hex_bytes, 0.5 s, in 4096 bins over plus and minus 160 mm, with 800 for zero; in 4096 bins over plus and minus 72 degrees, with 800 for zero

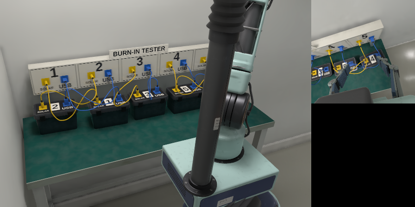R 332 468 1314, -15 90 40, 93 0 36, 97. Camera 795, 2 52 85, 100 -4 0

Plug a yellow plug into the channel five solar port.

7F58007EE8008008004D5
